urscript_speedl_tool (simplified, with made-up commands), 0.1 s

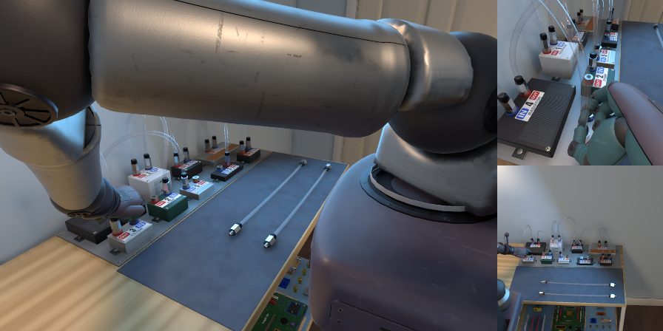R -321 374 576, -50 81 32, 54 0 84, 0, tips 19 37 102, 19 56 104, 6 45 63, -10 42 57, -22 41 51. Base. Camera 451, -1 40 91, 100 3 0

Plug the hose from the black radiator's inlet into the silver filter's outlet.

speedl(in_tool([0.025, -0.001, -0.029, 0.00, 0.00, 0.00]), a=5)
rq_move(255)
set_thumb([0.000, 0.000, 0.000])
set_index([0.000, 0.000, 0.000])
set_middle([0.000, 0.000, 0.000])
set_ring([0.000, 0.000, 0.000])
set_little([0.000, 0.000, 0.000])
set_base([0.000, 0.000, 0.00])
